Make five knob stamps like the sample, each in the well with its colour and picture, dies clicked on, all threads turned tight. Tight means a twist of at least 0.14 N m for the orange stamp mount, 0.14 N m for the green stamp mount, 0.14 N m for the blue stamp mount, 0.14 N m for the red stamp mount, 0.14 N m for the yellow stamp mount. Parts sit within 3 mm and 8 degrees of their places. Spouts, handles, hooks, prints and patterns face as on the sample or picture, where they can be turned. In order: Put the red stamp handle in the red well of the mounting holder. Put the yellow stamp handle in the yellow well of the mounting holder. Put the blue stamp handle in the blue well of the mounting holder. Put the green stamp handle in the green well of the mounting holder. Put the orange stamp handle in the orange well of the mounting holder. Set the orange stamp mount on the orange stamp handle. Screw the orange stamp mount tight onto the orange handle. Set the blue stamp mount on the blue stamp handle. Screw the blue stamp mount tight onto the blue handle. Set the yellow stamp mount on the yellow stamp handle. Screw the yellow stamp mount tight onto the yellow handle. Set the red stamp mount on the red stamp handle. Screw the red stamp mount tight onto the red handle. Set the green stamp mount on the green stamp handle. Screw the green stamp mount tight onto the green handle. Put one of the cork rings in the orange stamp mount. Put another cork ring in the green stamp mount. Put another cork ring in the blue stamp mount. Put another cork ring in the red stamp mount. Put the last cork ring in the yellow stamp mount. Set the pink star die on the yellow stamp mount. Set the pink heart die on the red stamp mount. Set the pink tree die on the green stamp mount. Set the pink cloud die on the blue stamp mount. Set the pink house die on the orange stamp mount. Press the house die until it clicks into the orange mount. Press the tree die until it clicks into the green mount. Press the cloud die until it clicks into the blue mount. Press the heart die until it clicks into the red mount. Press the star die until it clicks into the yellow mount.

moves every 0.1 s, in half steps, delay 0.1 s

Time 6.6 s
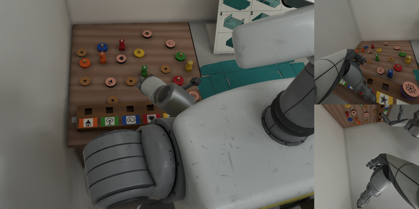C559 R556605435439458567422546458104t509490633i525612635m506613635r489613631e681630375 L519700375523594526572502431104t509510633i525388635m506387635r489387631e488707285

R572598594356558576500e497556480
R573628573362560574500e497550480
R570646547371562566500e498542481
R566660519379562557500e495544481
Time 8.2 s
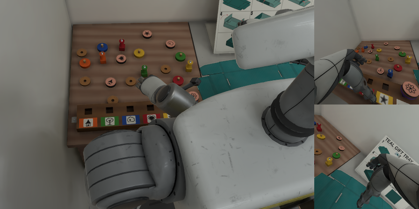C559 R597697431499600499472500596104t509490633i525612635m507613635r489613631e681654362 L519700375523594526572502431104t509510633i525388635m506387635r489387631e488707285

hold
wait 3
R499496496
R498496494
hold
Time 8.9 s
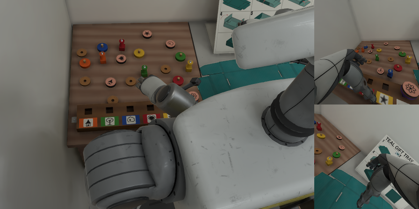C559 R597696431500600499472501596104t509490633i525612635m507613635r489613631e681654362 L519700375523594526572502431104t509510633i525388635m506387635r489387631e488707285

hold
hold
B500500502
R499496498 B499500509
B497499521
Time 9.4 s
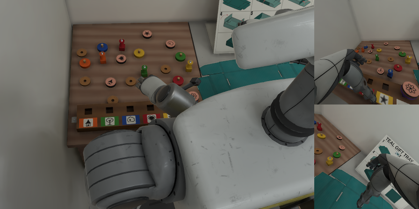C559 R597696431500600499472501596104t509490633i525612635m507613635r489613631e681654362 L518700375523594526573502431104t509510633i525388635m506387635r489387631e488707285

B495499533
L499498496 B493498544
B492498553
B491497562
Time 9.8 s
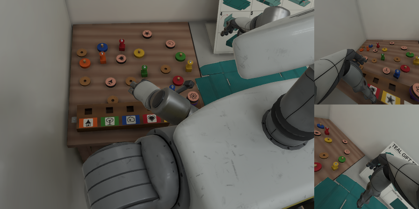C559 R585696432500600499463501593104t509490633i525612635m507613635r489613631e674654371 L511700369520594528578502438104t509510633i525388635m506387635r489387631e489707278

B490497570
B488497576
B488497580
B488496582
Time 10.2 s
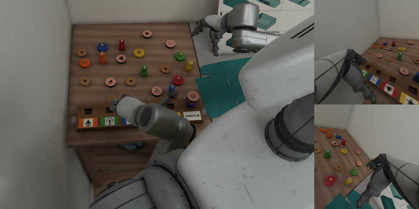C559 R557696431500600499446501584104t509490633i525612635m507613635r489613631e657654388 L497700355515594531589502454104t509510633i525388635m506387635r489387631e493707261

B488496583
B488496581
B488497579
B489497574
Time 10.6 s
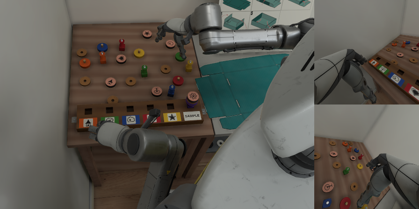C559 R521696421500600499426501567104t509490633i525612635m507613635r489613631e625654407 L483700332506594534598502479104t509510633i525388635m506387635r489387631e505707238

B490497567
R500498497 B491497558
B493498549
B494499539
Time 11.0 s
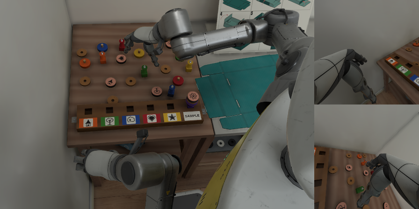C559 R497696408501600499415501552104t509490633i525612635m507613635r489613631e604654413 L477700314499594535600502497104t509510633i525388635m506387635r489387631e515707226

B496499528
B498499516
hold
hold
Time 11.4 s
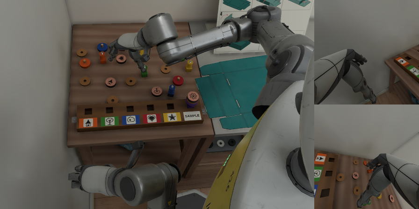C559 R489696402500600500411501546104t509490633i525612635m507613635r489613631e597654415 L475700306497594535600502504104t509510633i525388635m506387635r489387631e518707223

hold
hold
hold
hold
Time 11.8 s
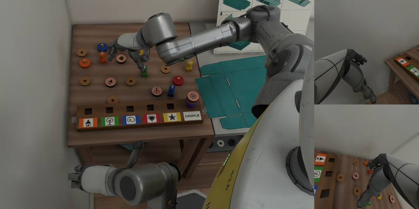C559 R489696402500600499411501546104t509490633i525612635m507613635r489613631e597654415 L475700307497594535600502504104t509510633i525388635m506387635r489387631e518707223

Rr500493501
Rr499465497
Ri501500500r500435471
Rr500443448
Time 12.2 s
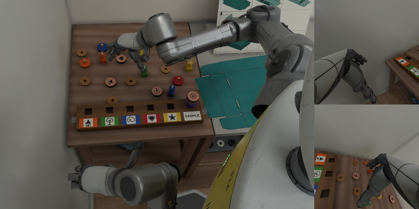C559 R489696402500600499411501546104t509490633i525612635m507613635r487574626e597654415 L475700307497594535600502504104t509510633i525388635m506387635r489387631e518707223

Rr503470447
Rr501494468
hold
hold
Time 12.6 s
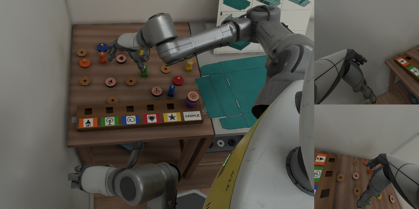C559 R489696402500600499411501546104t509490633i526612635m507613635r489543573e597654415 L475700307497594535600502504104t509510633i525388635m506387635r489387631e518707223

R498504514t501505501i500496501m500497500
R494512535t501508501i500493501m500493500
R492520557t502511500i500490500m500490500
R489524573t502510500i500490500m500490500
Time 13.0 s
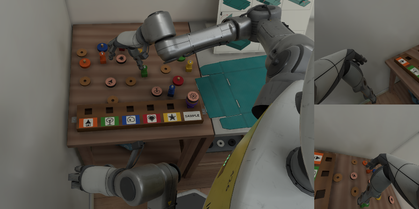C559 R488698407501600499411501546094t510496634i526606636m506608635r489543572e597653415 L475700307497594535600502504104t509510633i525388635m506387635r489387631e518707223

R489528586t502509500i500491499m500490500
R488530591t502509500i500491500m500489500
R486532592t502510500i500490500m500489500
R485532594t502511500i500489500m500489500
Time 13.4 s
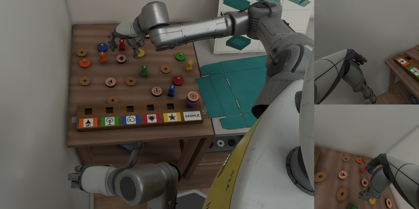C559 R486705425501600499411501546069t512508634i526594635m506594635r489543571e597652416 L475700307497594535600502504104t509510633i525388635m506387635r489387631e518707223

R485532594t502510500i500489500m500489500
R486532592t500505500i500498500m500497500
R489534586t502523496i499489498m500489497r500501497
R490532574504500502500t500499500i500497500m500498500r500501500
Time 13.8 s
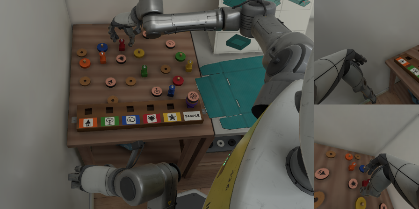C559 R482713447501600499411501546044t514523634i525582635m506583635r489543571e590651417 L475700307497594535600502504104t509510633i525388635m506387635r489387631e518707223

R491528556t500498500m500498500r500500501
R494524538
R498514517t500498501
hold
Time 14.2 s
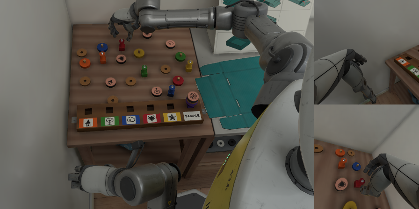C559 R481718456500600500411500546043t514521634i526580636m506581635r489543572e586653417 L475700307497594535600502504104t509510633i525388635m506387635r489387631e518707223

hold
hold
R500516497t500503500i500498500m500499501
R500536497t501506500i500494500m500496501
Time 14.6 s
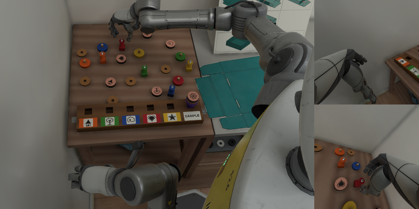C559 R481718456500600500411500546043t514521634i526580636m506580635r489543572e586653417 L475700307497594535600502504104t509510633i525388635m506387635r489387631e518707223

R500544497t501509500i500491500m500492500
R500536497t502510500i500490500m500490500
R500520497t502511500i500489500m500489500
Rt502509500i500494500m500489500
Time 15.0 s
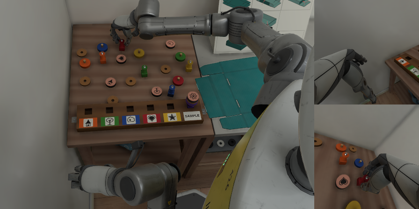C559 R481727457500600500411500546023t515531634i526570636m506571636r489543572e584657414 L475700307497594535600502504104t509510633i525388635m506387635r489387631e518707223

Rt501504500i500494500m500495500
Ri500498500
Rt501507497i499495498m500497498r500500499
Rt502516494i498492497m500493496r500500497
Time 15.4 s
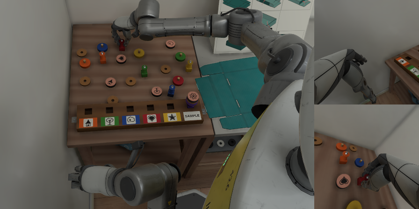C559 R481728456500600500411500546011t516537634i526564636m506564635r489543572e584658414 L475700307497594535600502504104t509510633i525388635m506387635r489387631e518707223

Rt502518494i498491497m500492496
R500494497t501516495r500500497
R500484497t501512496i499492497m500494498r500500497
R502474493t500511496r500500497
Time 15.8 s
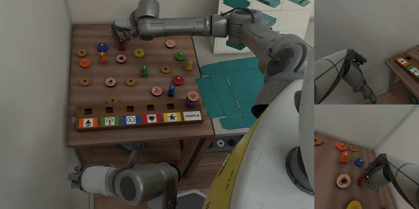C559 R481727456500600500411500546008t517539634i525563636m507563635r489544568e584658414 L475700307497594535600502504104t509510633i525388635m506387635r489387631e518707223

R510470477500498500500t500512496r500500497e517480509
R520472454500494500500t501512496i499494498r500501497e533482507
R529472431500492500500t501514495i498493498r500501497
R537476412498490501500t501516495m499493497r500501497
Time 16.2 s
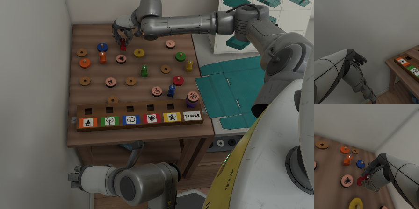C559 R483722450500600501410500544008t517539634i526563635m507563635r489544564e588654415 L475700307497594535600502504104t509510633i525388635m506387635r489387631e518707223

R542480401497490500500t501517494i498491497m499492496r500501497
R543484400499492498500t501518493i498490496
R542484401499492498500t501517493r500501499
R540484402499490498500t501517493m500492496r500501499
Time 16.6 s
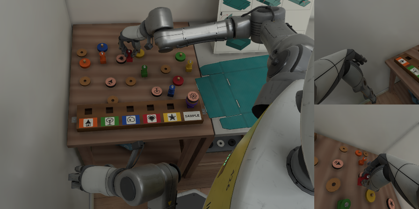C559 R491718431500600501408499538007t517540633i526563635m506563635r489545561e601654414 L475700307497594535600502504104t509510633i525388635m506387635r489387631e519707223

R542484401499490498500t501517493
R542486401500492500500t501517494
R542486398498492501500t501517494
R540486399497490500500t501517494
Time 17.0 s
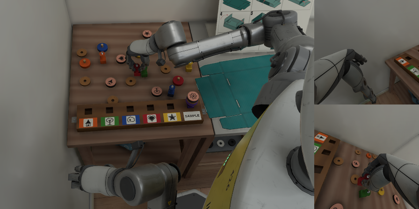C559 R499715411499600501405499533007t517540633i526562635m506563634r489546560e610654411 L475700307497594535600502504104t509510633i525388635m506387635r489387631e518707223

R540486399499490498500t501518494
R542486401499490498500t500518494
R539488408499492498500t500518494e522510485
R535492419499492498500t500518494
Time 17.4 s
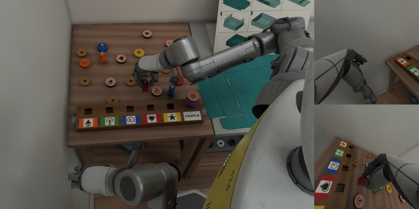C559 R509712389499600501403499526007t517540634i526562635m506563634r489546560e619657406 L475700307497594535600502504104t509510633i525388635m506387635r489387631e518707223

R526500436499490498500t500518493
R517506454499490498500t500518493
R510506474t500514494i498492497m500494497
Rt499511496i499493498m500495498
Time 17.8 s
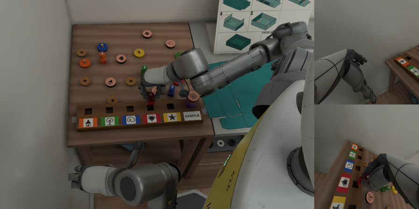C559 R512712379500600500402500520007t517540634i526563635m506563634r489546560e620659404 L475700307497594535600502504104t509510633i525388635m506387635r489387631e518707223

Rt499511496
Rt499511496
R500502497t499511496
R500518497500506503500t499511496
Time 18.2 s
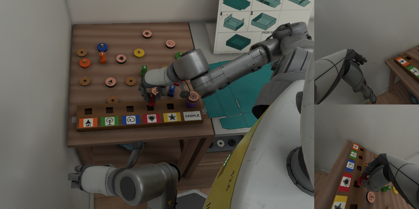C559 R513713379500600500402500520008t517539633i526562635m506563635r489546560e621660404 L475700307497594535600502504104t509510633i525388635m506387635r489387631e518707223

R502536499499512506500t499512496
R502536499499510506500t499512496
R500526497t499512496
R500518497t499512496
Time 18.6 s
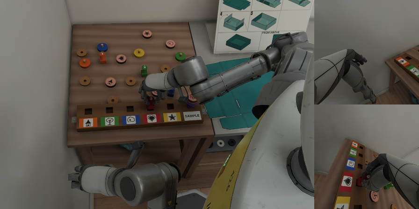C559 R513719379497600499403498526008t517539633i526562635m506563635r489546560e623665399 L475700307497594535600502504104t509510633i525388635m506387635r489387631e518707223

R500516497t499512496
R500520497501500502500t499512496
R502524499t499512496
R502516499t499512496
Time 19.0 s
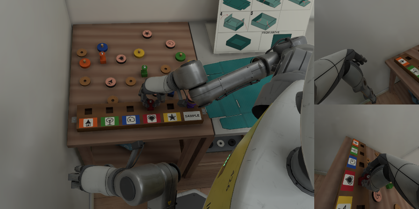C559 R513724379497600500403497526008t517539633i526562635m506563635r489546560e623667396 L475700307497594535600502504104t509510633i525388635m506387635r489387631e518707223

Rt499511496
Rt499511496
Rt498511496
R500498497t499509497i498495498m500496498
Rt500503499i499498499m500499499
